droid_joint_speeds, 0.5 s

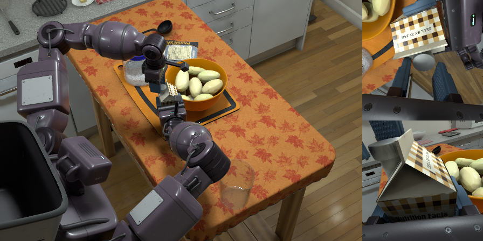R joints 132 20 -114 91 -44 -39 -18, 634 293 1065, 32 95 0, 95 -32 1, 69. L joints 140 89 -104 110 114 -89 -1, 602 308 1148, 0 1 -100, -73 -68 0, 36. Torso joints 153. Camera 82 -826 2329, 32 59 -74, 86 -50 -3

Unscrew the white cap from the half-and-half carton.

[0.00, 0.00, 0.00, 0.00, 0.00, 0.00, 0.00, 0.37, 0.00, 0.00, 0.00, 0.01, 0.00, 0.00, 0.00, 0.80, 0.000]
